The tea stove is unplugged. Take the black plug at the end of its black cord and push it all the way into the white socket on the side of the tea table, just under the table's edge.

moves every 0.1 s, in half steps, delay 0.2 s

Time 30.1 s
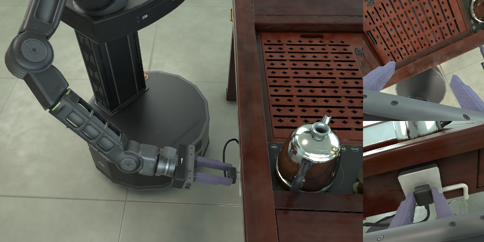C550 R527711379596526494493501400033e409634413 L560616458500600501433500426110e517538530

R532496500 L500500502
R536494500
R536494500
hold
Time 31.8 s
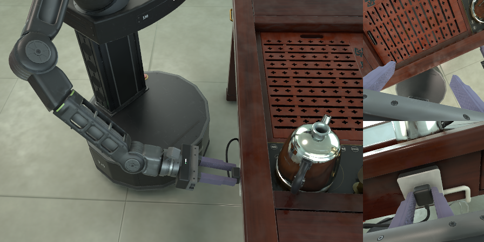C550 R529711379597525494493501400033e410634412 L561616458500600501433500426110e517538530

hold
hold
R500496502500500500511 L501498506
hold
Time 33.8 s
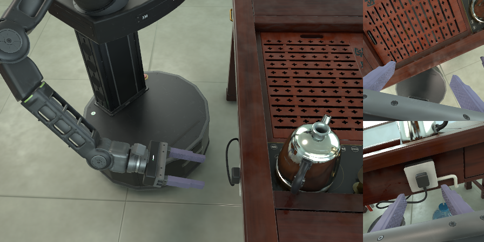C550 R507708380597525494493502400070e395627415 L560616458500600501433500426110e517538530

hold
hold
hold
hold
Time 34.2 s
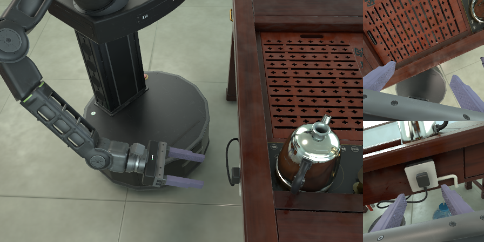C550 R508708380597525494493502400070e396627415 L560616458500600501433500426110e517538530

hold
hold
hold
hold
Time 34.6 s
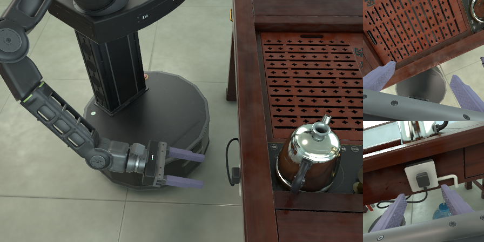C550 R508708380597525494493502400070e396627415 L560616458500600501433500426110e517538530

done
